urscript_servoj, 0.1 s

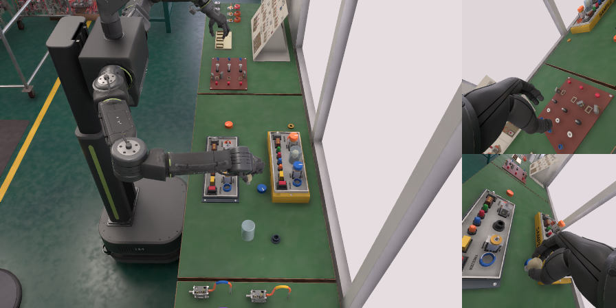R joints 93 74 -100 86 122 -61 -59, 510 -380 112, 0 -1 -100, 49 87 0, 16, tips 12 24 104, 20 53 105, 5 53 105, -9 36 47, -18 35 43. L joints 126 102 -111 131 84 -70 17, 393 358 191, 0 0 -100, -97 26 0, 36, tips 13 -15 105, 20 -64 106, 6 -64 105, -9 -34 55, -18 -33 50. Torso joints 720. Base. Camera 451 -1184 1090, 0 68 -74, 100 1 1
servoj([1.6293, 1.2946, -1.7408, 1.4960, 2.1344, -1.0666, -1.0329]) # right
rq_move(203) # right
set_thumb([0.012, 0.024, 0.104]) # right
set_index([0.020, 0.053, 0.105]) # right
set_middle([0.005, 0.053, 0.105]) # right
set_ring([-0.009, 0.036, 0.047]) # right
set_little([-0.018, 0.035, 0.043]) # right
servoj([2.1998, 1.7810, -1.9432, 2.2917, 1.4600, -1.2144, 0.2902]) # left
rq_move(140) # left
set_thumb([0.013, -0.015, 0.105]) # left
set_index([0.020, -0.064, 0.106]) # left
set_middle([0.006, -0.064, 0.105]) # left
set_ring([-0.009, -0.034, 0.055]) # left
set_little([-0.018, -0.033, 0.050]) # left
set_torso([0.720])
set_base([0.000, 0.000, 0.0000])

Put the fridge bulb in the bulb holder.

servoj([1.6128, 1.2301, -1.7312, 1.5474, 2.2113, -1.2182, -1.2864]) # right
rq_move(249) # right
set_thumb([0.012, 0.035, 0.101]) # right
set_index([0.020, 0.048, 0.104]) # right
set_middle([0.005, 0.046, 0.102]) # right
set_ring([-0.009, 0.035, 0.047]) # right
servoj([2.1991, 1.7826, -1.9466, 2.2922, 1.4577, -1.2115, 0.2896]) # left
rq_move(139) # left
set_thumb([0.012, -0.014, 0.105]) # left
set_torso([0.721])
set_base([0.000, 0.000, 0.0001])
